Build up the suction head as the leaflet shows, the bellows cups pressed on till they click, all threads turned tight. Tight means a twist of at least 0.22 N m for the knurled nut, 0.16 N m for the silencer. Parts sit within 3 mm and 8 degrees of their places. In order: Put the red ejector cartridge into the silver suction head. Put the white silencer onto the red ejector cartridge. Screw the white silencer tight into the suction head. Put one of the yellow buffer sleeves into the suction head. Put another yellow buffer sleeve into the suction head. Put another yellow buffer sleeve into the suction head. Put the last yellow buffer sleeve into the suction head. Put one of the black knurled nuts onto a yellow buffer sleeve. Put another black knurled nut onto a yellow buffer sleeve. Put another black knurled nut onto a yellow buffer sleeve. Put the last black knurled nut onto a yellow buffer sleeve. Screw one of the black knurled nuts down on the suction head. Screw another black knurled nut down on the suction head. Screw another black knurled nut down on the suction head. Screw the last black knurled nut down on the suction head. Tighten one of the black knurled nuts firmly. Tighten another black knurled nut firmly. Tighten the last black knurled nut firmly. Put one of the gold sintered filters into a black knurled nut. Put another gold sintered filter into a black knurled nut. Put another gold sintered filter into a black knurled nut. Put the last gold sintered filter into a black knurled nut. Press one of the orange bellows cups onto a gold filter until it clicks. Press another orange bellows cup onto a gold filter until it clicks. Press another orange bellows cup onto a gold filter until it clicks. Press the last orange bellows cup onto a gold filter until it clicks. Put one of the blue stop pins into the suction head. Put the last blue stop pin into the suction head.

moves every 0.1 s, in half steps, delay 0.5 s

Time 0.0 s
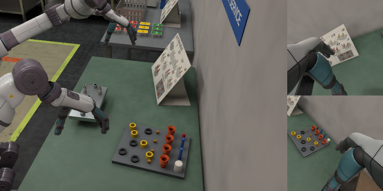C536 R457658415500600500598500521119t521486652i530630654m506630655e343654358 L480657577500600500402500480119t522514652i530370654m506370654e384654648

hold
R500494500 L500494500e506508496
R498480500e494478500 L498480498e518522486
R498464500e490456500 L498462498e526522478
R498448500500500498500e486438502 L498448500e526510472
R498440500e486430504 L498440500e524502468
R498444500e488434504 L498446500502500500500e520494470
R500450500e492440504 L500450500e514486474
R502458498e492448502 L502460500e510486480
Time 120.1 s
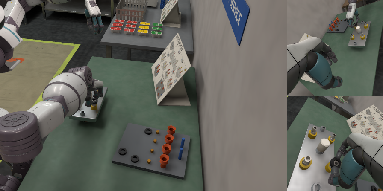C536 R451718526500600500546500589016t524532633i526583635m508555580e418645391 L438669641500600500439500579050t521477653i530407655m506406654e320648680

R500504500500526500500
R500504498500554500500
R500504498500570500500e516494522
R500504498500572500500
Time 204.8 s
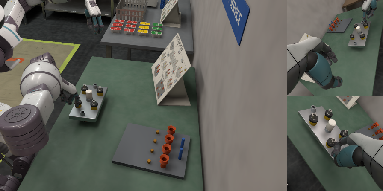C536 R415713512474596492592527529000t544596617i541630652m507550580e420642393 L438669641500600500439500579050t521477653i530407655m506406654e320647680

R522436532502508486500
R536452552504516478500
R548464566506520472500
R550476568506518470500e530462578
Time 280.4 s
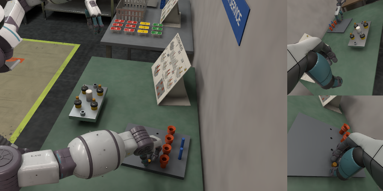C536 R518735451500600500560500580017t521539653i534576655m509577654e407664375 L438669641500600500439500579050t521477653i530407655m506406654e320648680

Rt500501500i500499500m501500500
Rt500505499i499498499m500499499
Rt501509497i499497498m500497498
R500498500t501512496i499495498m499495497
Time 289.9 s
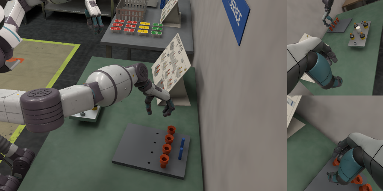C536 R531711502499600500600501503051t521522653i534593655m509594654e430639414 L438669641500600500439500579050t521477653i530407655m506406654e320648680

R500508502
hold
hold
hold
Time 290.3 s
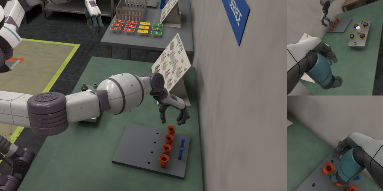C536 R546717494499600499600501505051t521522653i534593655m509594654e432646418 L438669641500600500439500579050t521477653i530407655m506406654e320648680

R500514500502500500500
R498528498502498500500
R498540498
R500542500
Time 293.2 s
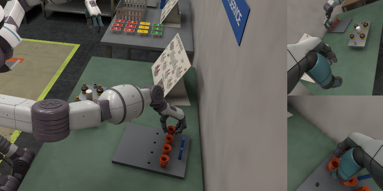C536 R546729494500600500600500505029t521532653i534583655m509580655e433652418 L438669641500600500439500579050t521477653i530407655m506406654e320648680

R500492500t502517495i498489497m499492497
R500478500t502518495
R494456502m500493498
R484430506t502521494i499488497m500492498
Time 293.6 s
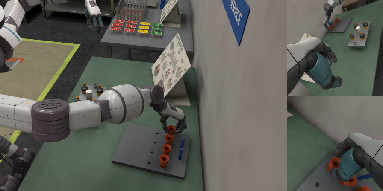C536 R546729494500600500600500505024t521536652i534581655m509580654e433652418 L438669641500600500439500579050t521477653i530407655m506406654e320648680

R460432514m500492497e488454480
R432446524500502500500e482450472
R408464530t502517495i498489496m500493497e478452466
R398468534500504500500t503520494i497487496m500491497e478460466
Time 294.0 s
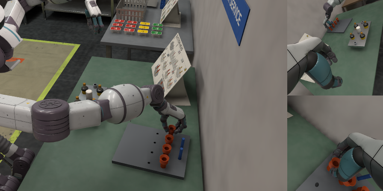C536 R546725494500600500600500505021t521537652i533580654m508578653e433650417 L438669641500600500439500579050t521477653i530407655m506406654e320648680

R396472534500504502500t503524492i497485495m500490496e480464472
R398470536t503527491i497484495m500489495e482462480
R398470536500502502500e482460484
R396472536e484468486
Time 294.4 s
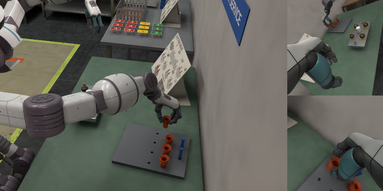C536 R536715497501600500600499504023t521537653i535581655m508578654e430643414 L438669641500600500439500579050t521477653i530407655m506406654e320648680

R398470538500504502500m499489496e486464494
R398470536e488466498
R398472536498504504500e490464504
R398470536e490464504
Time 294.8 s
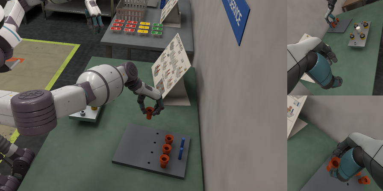C536 R516708504501600501600499502023t521536653i534581655m509579654e426635407 L438669641500600500439500579050t521477653i530407655m506406654e320647680

R398472536e492464512
R398470536500502502500e492464514
R398470536500504502500e494464518
R398470536e496466524
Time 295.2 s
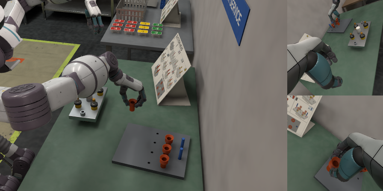C536 R495702511502600501600498500023t521536653i534581655m508579654e423628405 L438669641500600500439500579050t521477653i530407655m506406654e320648680

R404474534498502502500e498468526
R414476532500502502500e498470528
R432486526500502502500e500476528
R450496520e502484522
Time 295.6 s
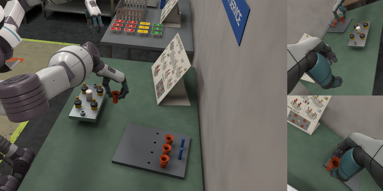C536 R475696518501600500600499498023t521536653i534581655m508579654e421621406 L438669641500600500439500579050t521477653i530407655m506406654e320648680

R466514512e506498518
R482526506e508506514
R492536502
R498534502500502502500
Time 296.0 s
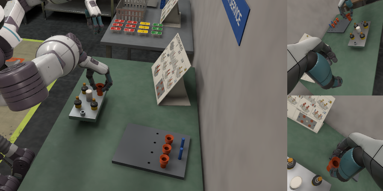C536 R455690525501600501600499496023t521536653i534581655m508579654e419613412 L438669641500600500439500579050t521477653i530407655m506406654e320648680

R500526500
R500512500
hold
hold
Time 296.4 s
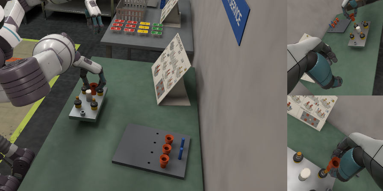C536 R450694526501600500600499496023t521536653i534581655m508579654e420613414 L438669641500600500439500579050t521477653i530407655m506406654e320648680

hold
R502504500
R502510498
R500516498
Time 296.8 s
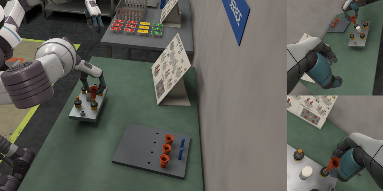C536 R450698526500600500600500495023t521536653i534581655m508579654e422615415 L438669641500600500439500579050t521477653i530407655m506406654e320648680

R500518500
R500518500
R500518500
R500516500
R500514500
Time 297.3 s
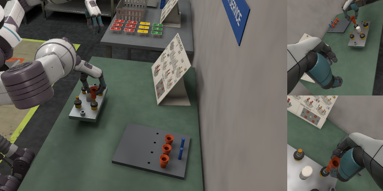C536 R450699526500600500600500495023t521536653i534581655m508579654e422616415 L438669641500600500439500579050t521477653i530407655m506406654e320647680

R500508500
R500504500
Rt504526491i497483494
hold
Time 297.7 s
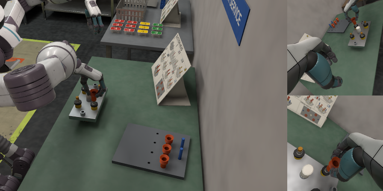C536 R450703526500600500600500495023t521536653i534581655m508579654e423618415 L438669641500600500439500579050t521477653i530407655m506406654e320648680

hold
R500506500e500498502
R500514500e502502504
R500518500e504506504
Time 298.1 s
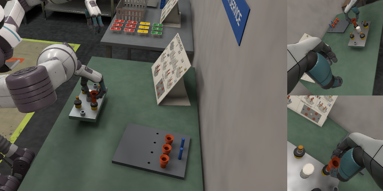C536 R450704526500600500600500495023t521536653i534581655m508579654e424620415 L438669641500600500439500579050t521477653i530407655m506406654e320648680

R500518500e504508502
R500514500t503521494i498486496m501493498
R500516500t503520494m501494498
R500518500t504523493i498485496m500493498
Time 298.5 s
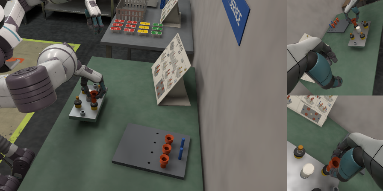C536 R450705526500600500600500495023t521536653i534581654m508578654e424620415 L438669641500600500439500579050t521477653i530407655m506406654e320648680

R500522500t504526492i498484495m500491497
Rt503528491i498485496m499489496
hold
R502514500
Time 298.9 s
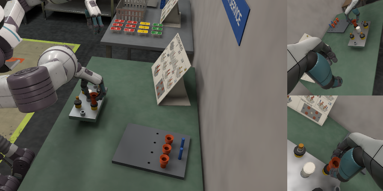C536 R450707526500600500600500495023t521536653i533581654m508578653e425620416 L438669641500600500439500579050t521477653i530407655m506406654e320648680

R502506500
R502500500
R502496500
R500494500
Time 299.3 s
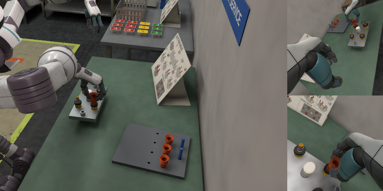C536 R450708526501600500600499495023t521536652i534581654m508578653e425621416 L437668641500600500439500579050t521477653i530407655m506406654e320648680

hold
hold
R502498500t502514496i499492498m500495498
R502500500t500499500i500499500m500499500
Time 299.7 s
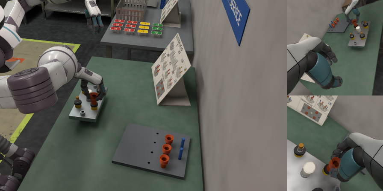C536 R450707526500600500600500495023t521536653i534580655m508578653e425621416 L438669641500600500439500579050t521477653i530407655m506406654e320648680

Ri500501500m500501500
hold
Rt500501500i500502500m500502500
R500498502t500501500i500502500m500502500
R500482502t500497499i500505500m500506500e494484500
R500462500t501493499i500507500m500509500e488474496
R506436496t501489500i500510500m501512501e480464488
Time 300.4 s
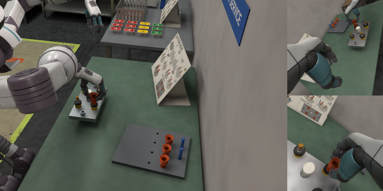C536 R450707526500600500600500495027t521532653i534581655m508578654e425621416 L438669641500600500439500579050t521477653i530407655m506406654e320648680

R518430488500498500500t501490500m501510501e476468478
R552454474500492500500t500496501e478492460
R582492456500486500500m500502500e484526444
R602516446500482500500t500502500e486540438
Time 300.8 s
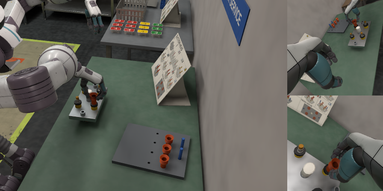C536 R450705526500600500600500495034t520529653i534585655m508583654e424620416 L438669641500600500439500579050t521477653i530407655m506406654e320648680

R606524442500482500500i499500500e488542444
R604524444500482500500e490542450
R602522446502482500500e490542454
R602524446502484498500e494540466
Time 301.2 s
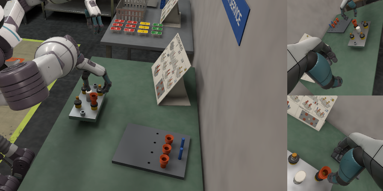C536 R459695522500600500600500500053t521521653i534594655m509594655e420617408 L437669641500600500439500579050t521477653i530407655m506406654e320648680

R604526444500484498500e496540470
R604524446500482498500e500540478
R604524444502482500500e500540480
R604526444502484498500e504540488
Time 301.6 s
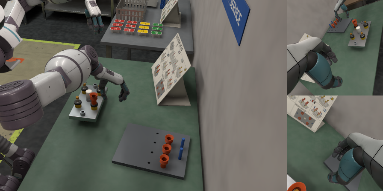C536 R477699512500600499599501512051t521522653i533594655m509594655e418622400 L438669641500600500439500579050t521477653i530407655m506406654e320648680

R604526444500484498500e508538496
R604524446500484498500e514542504
R604522448500484498500e516540510
R602526448502484498500e520544516
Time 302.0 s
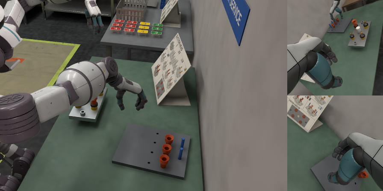C536 R501704500499600499597501525051t521522653i533594655m509594655e417632394 L438669641500600500439500579050t521477653i530407655m506406654e320648680

R600526448502484498500e522546524
R588530452500484498500e522548524
R570534464500488498500e522544526
R544536480500492498500
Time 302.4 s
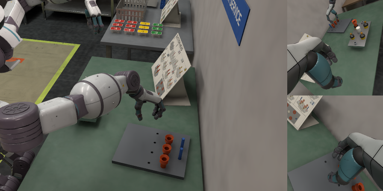C536 R522708489499600499593501536051t521522653i533594655m509594655e420640395 L438669641500600500439500579050t521477653i530407655m506406654e320648680

R520534492
R506522498
hold
hold
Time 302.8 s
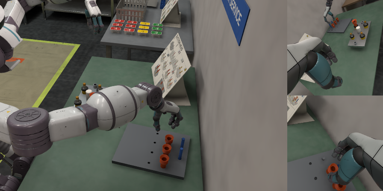C536 R539714480499600500589501545051t521522653i533594655m509594655e425649400 L438669641500600500439500579050t521477653i530407655m506406654e320648680

hold
hold
R500514498
R500528496
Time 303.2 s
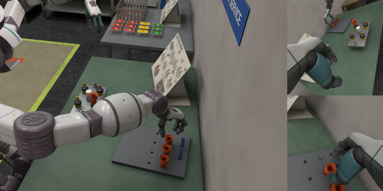C536 R542718479500600500588500547051t521522653i533594655m509594655e426652401 L438669641500600500439500579050t521477653i530407655m506406654e320648680

R500540496
R500540498
R500538500e502514502
R500530500e504508504
R500514502
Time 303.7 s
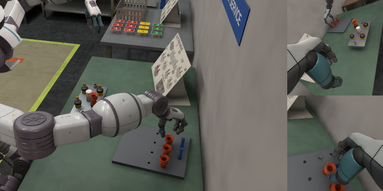C536 R542719479500600500588500547051t521522653i533594655m509594655e426653401 L438669641500600500439500579050t521477653i530407655m506406654e320648680

hold
R500498500
hold
hold
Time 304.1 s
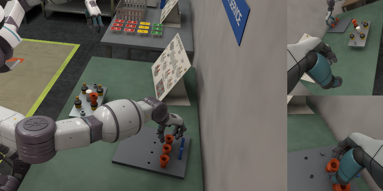C536 R542727478500600500588500547051t521522653i533594655m509594655e426657401 L438669641500600500439500579050t521477653i530407655m506406654e320648680

Rt500503500i500496500m500496500
Rt500505500i500494500m500495500
Rm500495500
Rt500504500i500494500m500495500
